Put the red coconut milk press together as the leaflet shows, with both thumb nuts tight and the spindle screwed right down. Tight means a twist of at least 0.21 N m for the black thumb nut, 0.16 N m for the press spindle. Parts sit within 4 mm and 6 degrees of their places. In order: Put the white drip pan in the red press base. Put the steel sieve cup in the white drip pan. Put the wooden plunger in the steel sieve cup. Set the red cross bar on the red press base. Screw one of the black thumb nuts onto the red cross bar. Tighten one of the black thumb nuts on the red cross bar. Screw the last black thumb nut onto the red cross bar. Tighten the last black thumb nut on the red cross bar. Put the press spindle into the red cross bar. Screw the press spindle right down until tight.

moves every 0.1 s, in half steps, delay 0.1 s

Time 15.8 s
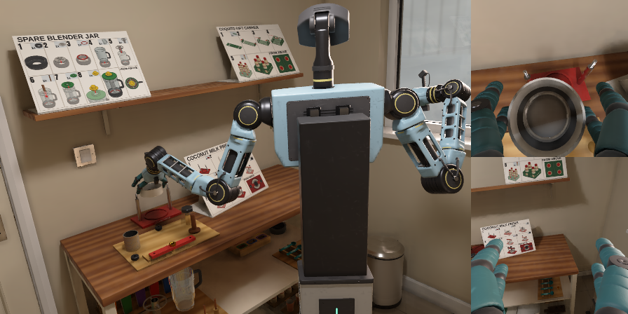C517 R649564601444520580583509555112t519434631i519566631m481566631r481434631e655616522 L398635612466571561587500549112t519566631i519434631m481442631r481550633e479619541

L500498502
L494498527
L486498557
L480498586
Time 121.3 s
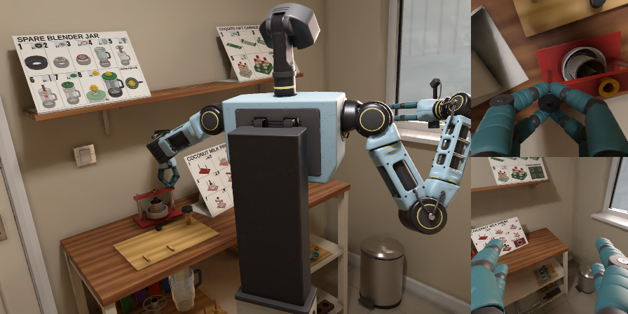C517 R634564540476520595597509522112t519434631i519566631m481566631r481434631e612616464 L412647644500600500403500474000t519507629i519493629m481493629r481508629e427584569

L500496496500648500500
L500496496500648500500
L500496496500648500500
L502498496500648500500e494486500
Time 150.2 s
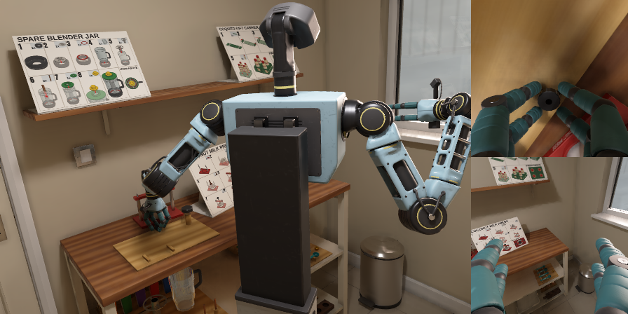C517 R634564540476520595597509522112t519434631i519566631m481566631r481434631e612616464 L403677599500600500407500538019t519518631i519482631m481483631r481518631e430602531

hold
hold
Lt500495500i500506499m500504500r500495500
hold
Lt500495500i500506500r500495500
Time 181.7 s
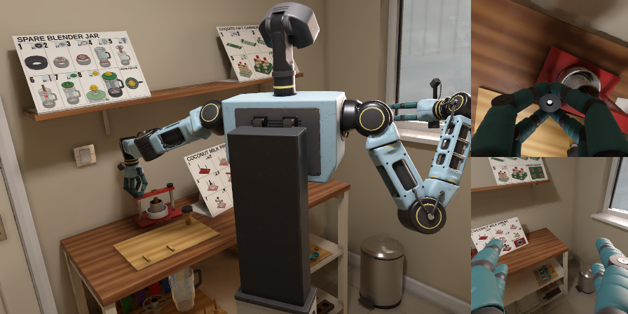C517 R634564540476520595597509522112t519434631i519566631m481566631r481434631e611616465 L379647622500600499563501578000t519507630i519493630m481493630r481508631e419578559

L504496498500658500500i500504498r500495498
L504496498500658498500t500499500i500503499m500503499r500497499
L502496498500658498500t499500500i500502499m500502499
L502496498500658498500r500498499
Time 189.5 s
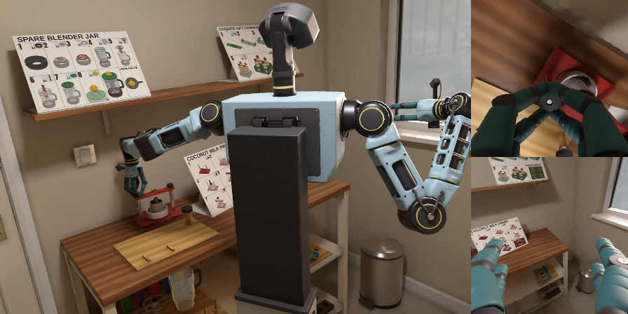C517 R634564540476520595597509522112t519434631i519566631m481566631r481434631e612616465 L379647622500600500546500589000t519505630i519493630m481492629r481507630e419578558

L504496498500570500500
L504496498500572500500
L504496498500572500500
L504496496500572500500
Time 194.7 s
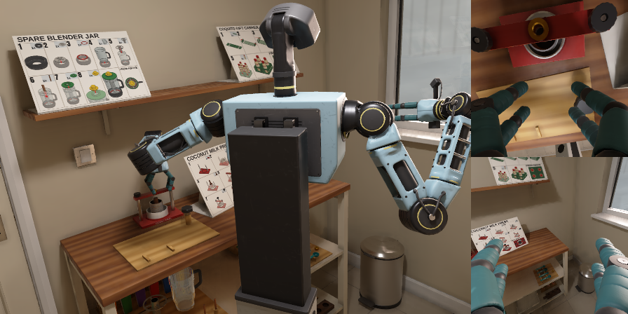C517 R634564540476520595597509522112t519434631i519566631m481566631r481434631e612616464 L410642615499600500589501546053t519534631i519466631m481466631r481534631e418584540

L612524473500424498500
L614524473500432498500
L606522476500442498500
L579514482500460496500
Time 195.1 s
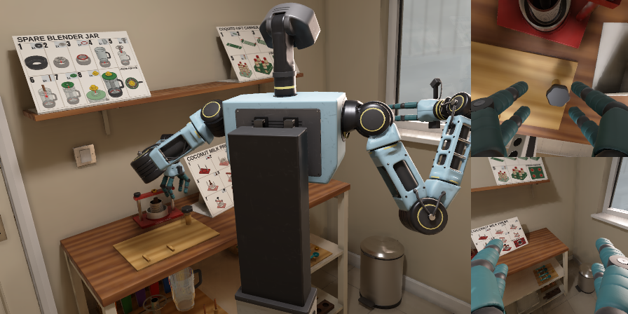C517 R634564540476520595597509522112t519434631i519566631m481566631r481434631e612616464 L427645611498600500563501578053t519534631i519466631m481466631r481534631e421590535

L543508491
L518504497500492498500
hold
hold
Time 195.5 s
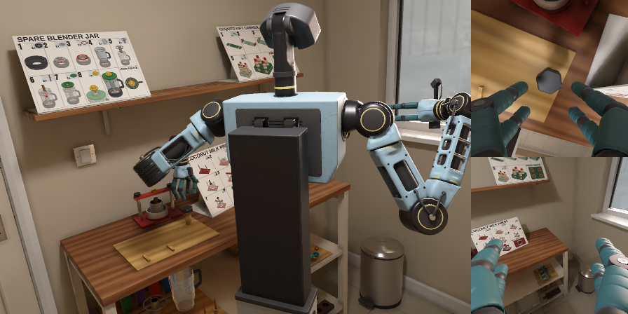C517 R635564540476520595597509522112t519434631i519566631m481566631r481434631e612616464 L435647609499600500552501585053t519534631i519466631m481466631r481534631e423593534

hold
L498524500e508510497
L496550500
L496570500
L498576500
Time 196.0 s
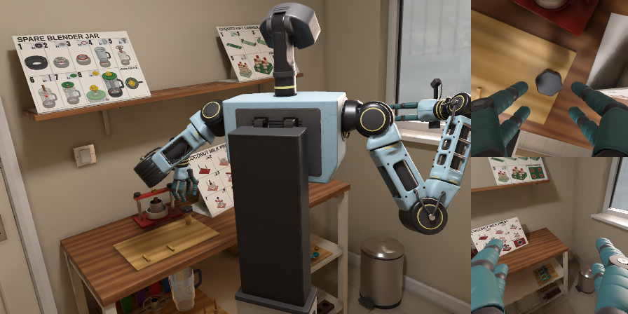C517 R635564540476520595597509522112t519434631i519566631m481566631r481434631e612616464 L435650609500600500552501585053t519534631i519466631m481466631r481534631e424594534

L500566498502500500500
L500552498
L500532498
hold
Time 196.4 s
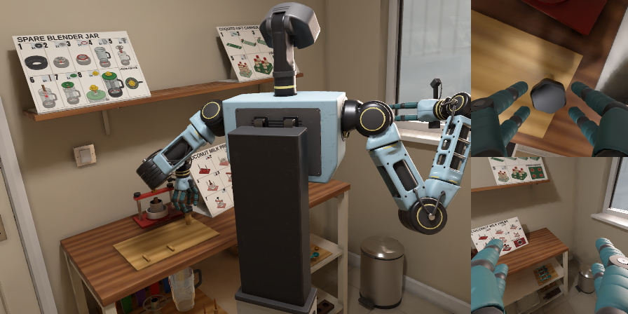C517 R634564540476520595597509522112t519434631i519566631m481566631r481434631e611616464 L434661609500600500552500585053t519534631i519466631m481466631r481534631e425596534

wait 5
L500500500
hold
hold
hold
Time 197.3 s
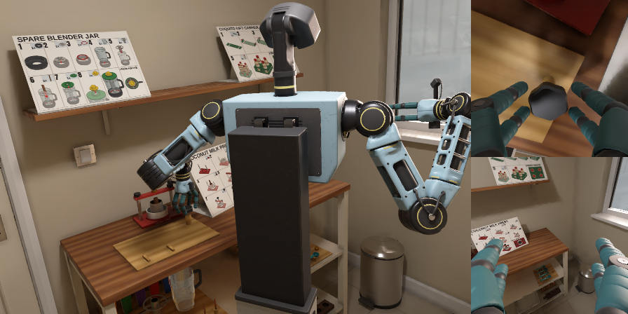C517 R634564540476520595597509522112t519434631i519566631m481566631r481434631e611616464 L434663609500600500552500585053t519534631i519466631m481466631r481534631e426596534

Lt500488500i500512500m500512500r500488500
hold
Lt500488500i500512500m500512500r500488500
Lt500495500i500508500m500502500r500495500
Lt500496499i500505499m500507498r500494499
Lt500493498i500511497m500513496r500488497
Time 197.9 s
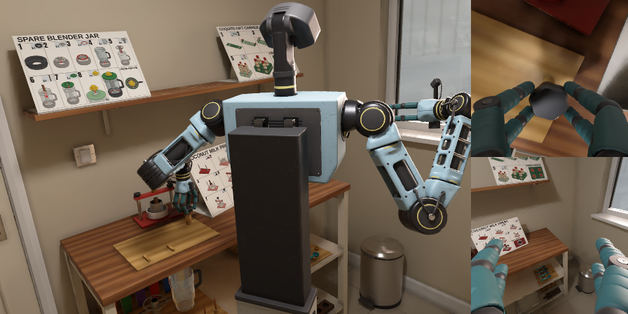C517 R634564540476520595597509522112t519434631i519566631m481566631r481434631e611616464 L434663609500600500552500585034t519525632i519474631m481474631r481526631e426596534

Lt500493497r500489496
Li500510497r500489497
Lm500511497
hold
Li500510497m500512497
hold
Li500511497r500488497
Lm500513496
L500494500t499493498
L500478498m500514496
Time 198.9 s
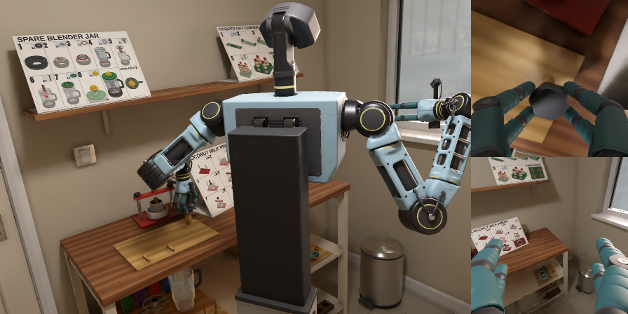C517 R634564540476520595597509522112t519434631i519566631m481566631r481434631e612616465 L434664609500600500552500585034t519524631i519475631m481474631r481526631e426596534

L500456498i500512496r500487496
L500438498500496500500t500492498
L496430500500486500500i500513496m500515496r500486496
L485430507500456500500t500491498m500516496r500485496
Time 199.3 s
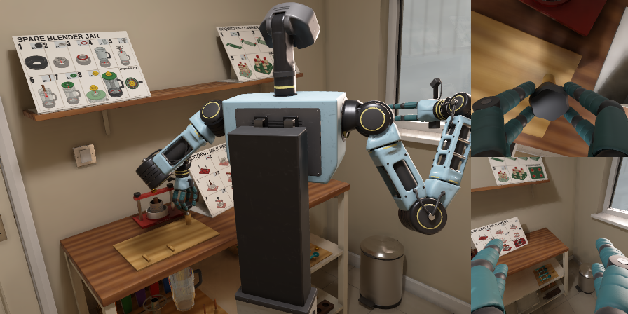C517 R634564540476520595597509522112t519434631i519566631m481566631r481434631e611616464 L434658609500600500552500586034t519525631i519475631m481474631r481526631e425595534

L469436514500422500500
L457446519500392498500e516524521
L452454522500376500500e516524527
L450460522500368500500e506510528
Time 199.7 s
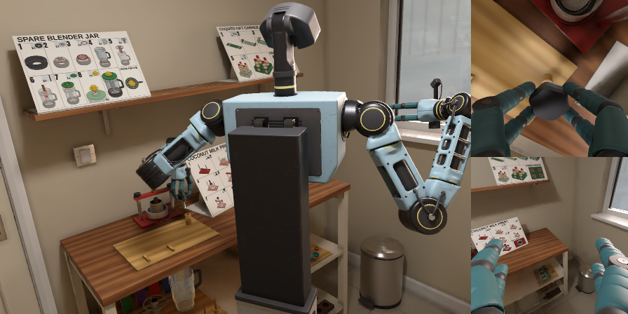C517 R634564540476520595597509522112t519434631i519566631m481566631r481434631e611616464 L430648611500600501519499598033t519524631i519475631m481474631r481526631e425596535

L449464520498366500500e492492529
L451468520500366500500e488486527
L453472520500366500500e484478525
L455472519500364500500e490484527
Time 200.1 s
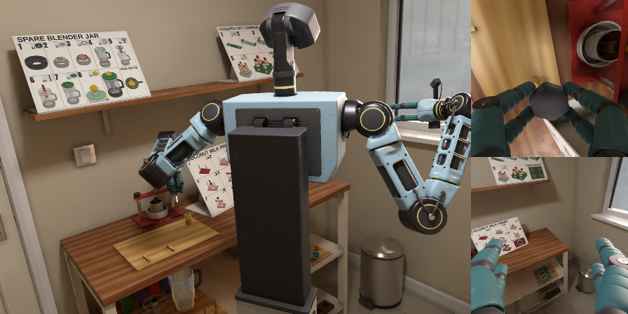C517 R634564540476520595597509522112t519434631i519566631m481566631r481434631e612616464 L422642615500600500448500586033t519524631i519475631m481474631r481526631e426597539

L455474519500364500500e486478527
L455474519500364500500e492486529
L453474520500364502500e494488531
L453476520500364502500e492484531
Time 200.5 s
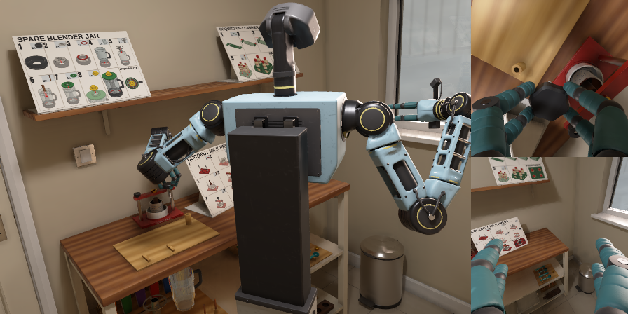C517 R634564540476520595597509522112t519434631i519566631m481566631r481434631e612616464 L415638619501600500404500527033t519524631i519475631m481474631r481526631e424594543

L454474522500366502500e494484533
L451474520500366500500e497486534
L450474522500366500500e493478535
L446474522500364500500e493476539
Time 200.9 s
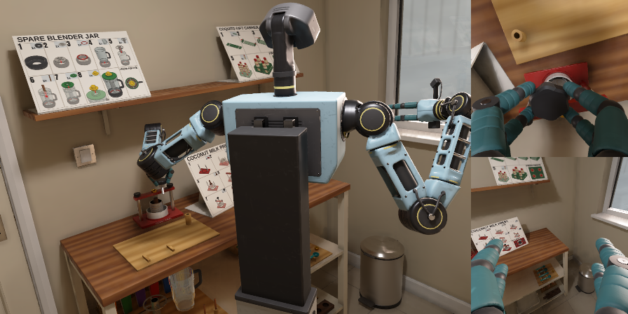C517 R634564540476520595597509522112t519434631i519566631m481566631r481434631e612616465 L407634622500600500411500454033t519524631i519475631m481474631r481526631e423591549

L442472525500366502500
L442470525500376502500
L444472522500394502500
L461478515500428502500
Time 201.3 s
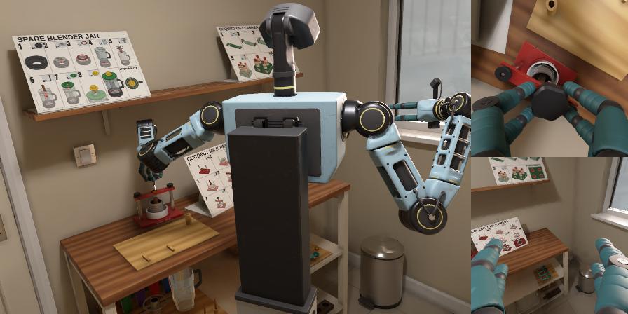C517 R634564540476520595597509522112t519434631i519566631m481566631r481434631e612616465 L398630627500600499466500406033t519524631i519475631m481474631r481526631e422587556

hold
hold
hold
hold
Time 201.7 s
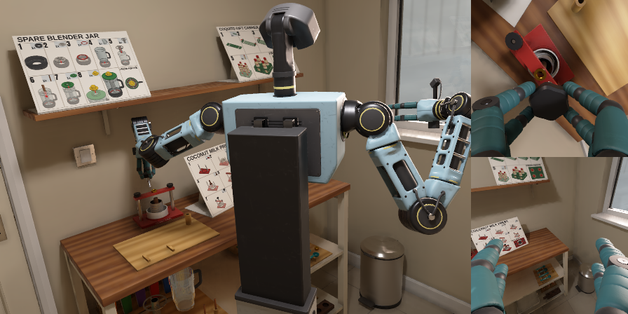C517 R634564540476520595597509522112t519434631i519566631m481566631r481434631e612616465 L393628629500600499497499400033t519524631i519475631m481474631r481526631e422585560

L502498498
L504502506502498500500
L511510515502490500500
L516518523500486500500
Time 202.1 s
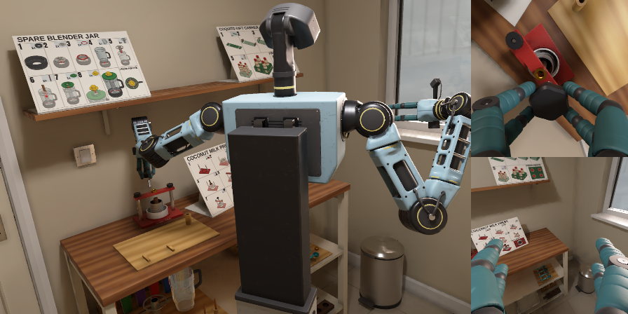C517 R634564540476520595597509522112t519434631i519566631m481566631r481434631e612616464 L393628629500600500497500400033t519524631i519475631m481474631r481526631e423585560

L516524525500484500500
L513522519500488502500
hold
hold
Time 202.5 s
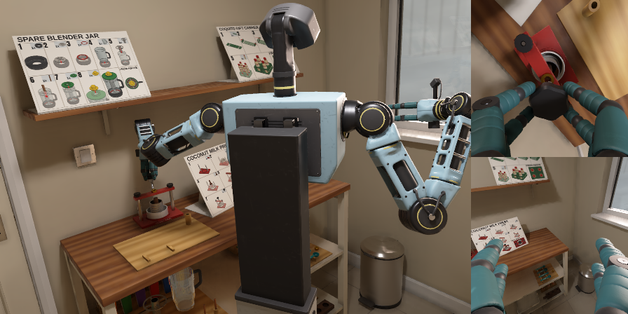C517 R634564540476520595597509522112t519434631i519566631m481566631r481434631e612616464 L395632633500600499505499400033t519524631i519475631m481474631r481526631e424585563

L502500498
hold
hold
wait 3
L502496496
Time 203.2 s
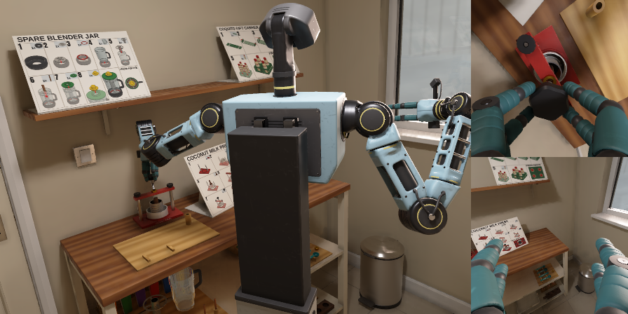C517 R634564540476520595597509522112t519434631i519566631m481566631r481434631e612616465 L395633633499600500506500400033t519524631i519475631m481474631r481526631e424585563

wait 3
L502498498
L504502498
L504506498
L502508498
L502510498
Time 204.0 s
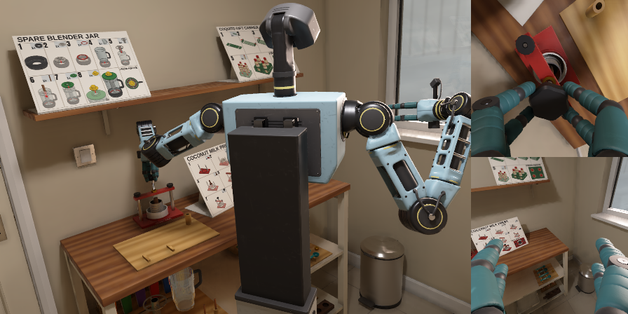C517 R634564540476520595597509522112t519434631i519566631m481566631r481434631e612616465 L396633633499600500506500400033t519524631i519475631m481474631r481526631e424585563

L502510498
L502510498
L502510498
L500510498
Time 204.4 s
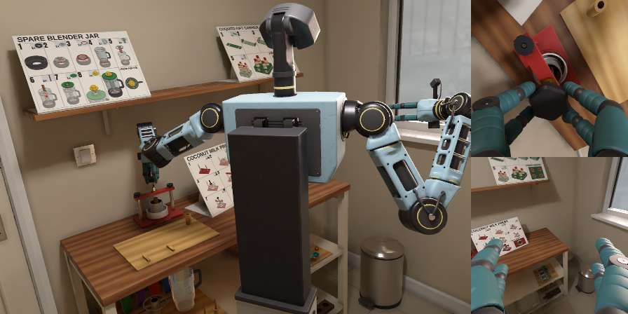C517 R634564540476520595597509522112t519434631i519566631m481566631r481434631e612616464 L396635634499600500506500400033t519524631i519475631m481474631r481526631e424586563

L502512496
L502512496
L502512498
L502510498
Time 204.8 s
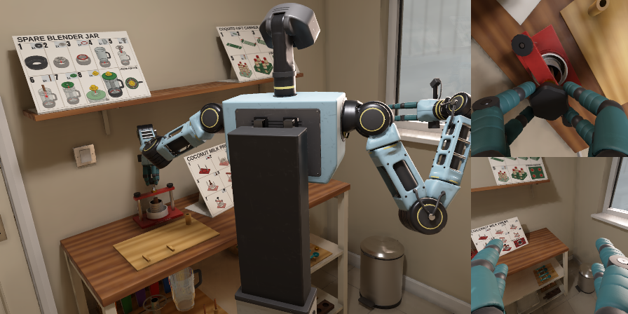C517 R634564540476520595597509522112t519434631i519566631m481566631r481434631e612616464 L396638633499600500506500400033t519524631i519475631m481474631r481526631e425587563

L502510498
L502510498
hold
L502498498t499492498m501516495r501484495
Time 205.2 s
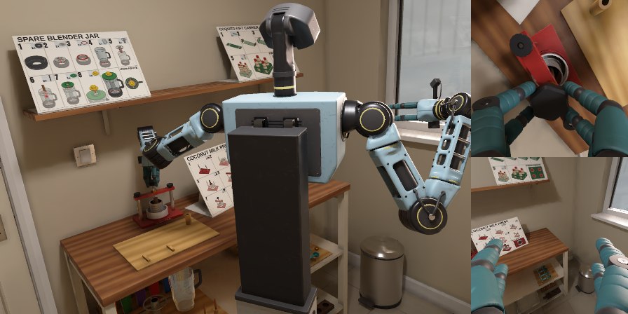C517 R634564540476520595597509522112t519434631i519566631m481566631r481434631e612616465 L396639633499600500506500400033t519524631i519475631m481474631r481526631e425587563

hold
hold
hold
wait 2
L500498498500508500500
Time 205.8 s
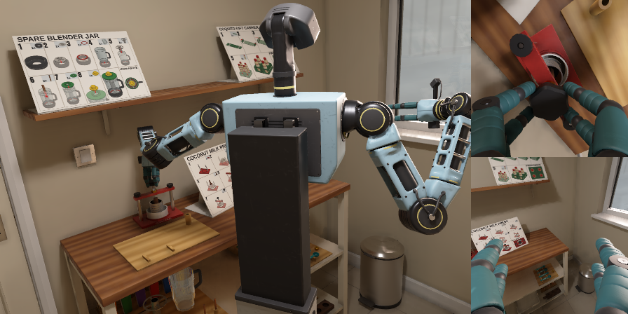C517 R634564540476520595597509522112t519434631i519566631m481566631r481434631e612616465 L396639633499600500506500400033t519524631i519475631m481474631r481526631e425587563

L500498498500546498500
L502498498500590498500t500493499i500512497m500515496r500485496
L502498498500626500500
L502498498500642500500
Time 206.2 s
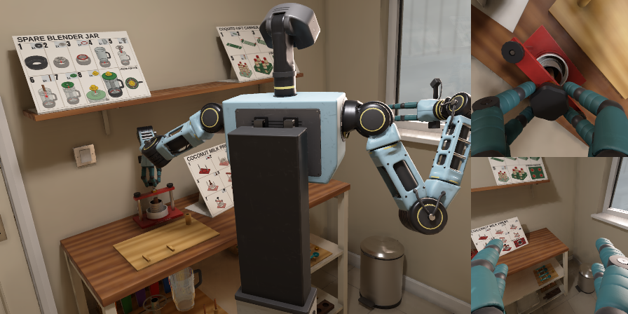C517 R634564540476520595597509522112t519434631i519566631m481566631r481434631e612616465 L396639633500600500478500402033t519524631i519475631m481474631r481526631e424586563

L502498498500648500500
L502498498500650500500
L502498498500650500500
L502498498500650500500
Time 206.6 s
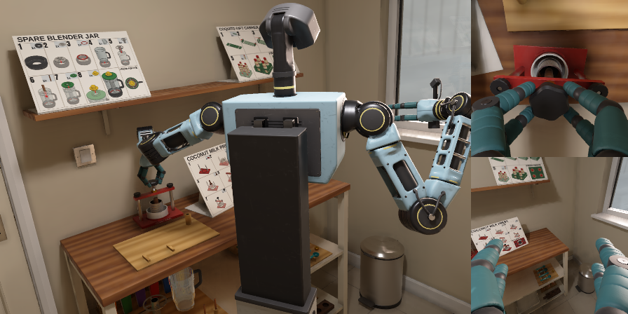C517 R634564540476520595597509522112t519434631i519566631m481566631r481434631e612616465 L396639633500600500414500449033t519525631i519475631m481474631r481526631e422582562

L502498498500650500500
L502498498500650500500e496490498
L502498498500650500500
L504498498500650498500
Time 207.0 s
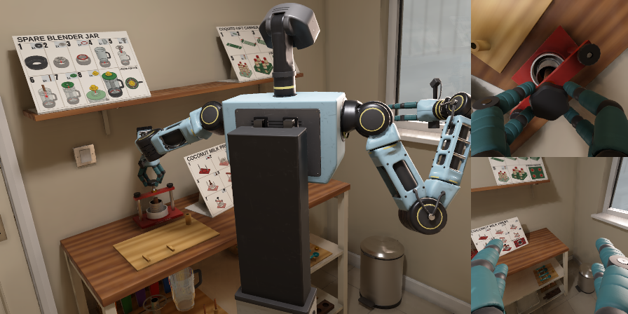C517 R634564540476520595597509522112t519434631i519566631m481566631r481434631e612616465 L395640633500600500405500530033t519525631i519475631m481474631r481526631e421579561

L504498498500650498500
L504498498500650500500
L504498498500650500500
L504498498500650500500
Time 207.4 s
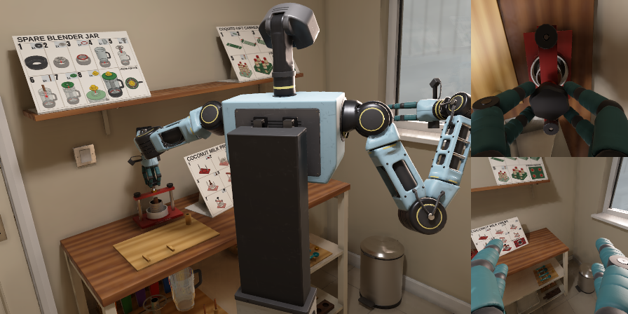C517 R634564540476520595597509522112t519434631i519566631m481566631r481434631e612616465 L395640633500600500458500591033t519525631i519475631m481474631r481526631e420577561

L504498496500650500500
L504498496500650500500
L504498496500650500500
L504498496500650500500
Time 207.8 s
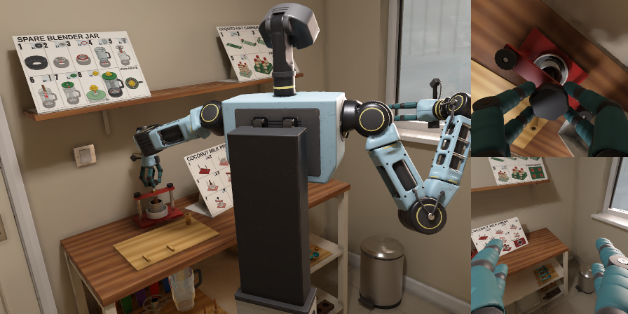C517 R634564540476520595597509522112t519434631i519566631m481566631r481434631e612616465 L395640634500600500539500592034t519525631i519475631m481474631r481526631e419575561

L504498496500650500500
L504498496500650500500
L504498496500650500500
L502498496500650500500
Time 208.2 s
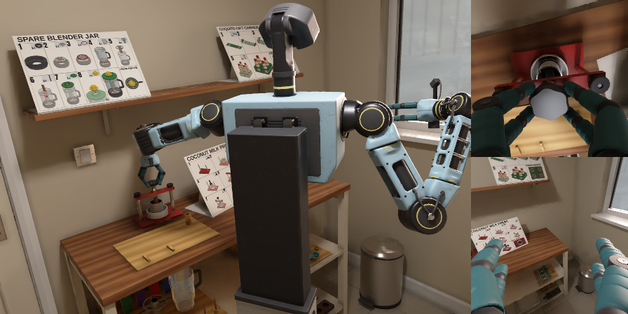C517 R634564540476520595597509522112t519434631i519566631m481566631r481434631e612616465 L395640634500600500595500533034t519524631i519475631m481474631r481526631e419574561

L502498496500650500500
L502498496500650500500
L502498496500650500500
L502498496500642500500
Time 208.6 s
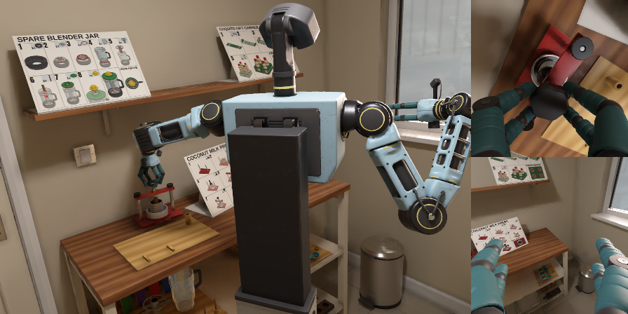C517 R634564540476520595597509522112t519434631i519566631m481566631r481434631e612616464 L396640634500600500588500452033t519524631i519475631m481474631r481526631e418572561

L502498496500604500500
hold
L502498496500524500500
hold
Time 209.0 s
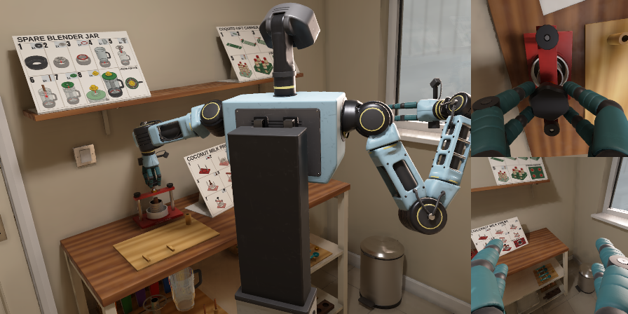C517 R634564540476520595597509522112t519434631i519566631m481566631r481434631e612616464 L396640634500600500550500413033t519524631i519475631m481474631r481526631e418572561

hold
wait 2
L502498496500498500500t500497499i500506499m500507498r500493498
L502498496500496500500t500501500i500501500m500501500r500501500
L502498496500494500500t500502500i500498500m500498500r500502500
